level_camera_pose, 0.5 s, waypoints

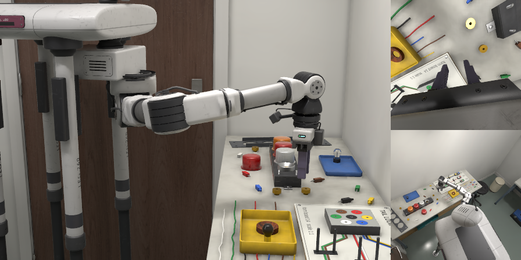R 278 435 1323, -1 100 -1, 34 1 94, 37. Base. Camera 1389, 0 24 97, 100 0 0
R569609581499600499534501594037 B500500500

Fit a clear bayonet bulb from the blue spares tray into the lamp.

R592611627500600499525501597037
